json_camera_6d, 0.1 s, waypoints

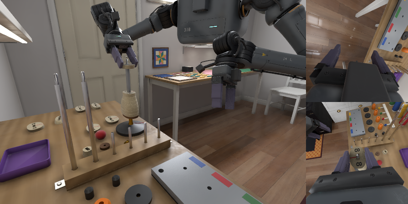R -88 -137 552, 42 82 -39, -83 18 -53, 44. L 236 10 526, -7 100 -4, -72 -8 -69, 94. Base. Camera 297, -2 -95 -31
{"right": {"position": [-0.088, -0.137, 0.552], "rotation": [0.362, -0.546, -0.756, -0.831, 0.179, -0.527], "gripper": 0.044}, "left": {"position": [0.236, 0.010, 0.526], "rotation": [0.693, 0.014, -0.721, -0.718, -0.078, -0.691], "gripper": 0.094}, "base": [0.000, 0.000, 0.000]}

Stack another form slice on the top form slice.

{"right": {"position": [-0.087, -0.069, 0.574], "rotation": [0.355, -0.546, -0.759, -0.835, 0.179, -0.520], "gripper": 0.040}, "left": {"position": [0.236, 0.009, 0.526], "rotation": [0.688, 0.013, -0.726, -0.723, -0.081, -0.686], "gripper": 0.094}, "base": [0.000, 0.000, 0.000]}
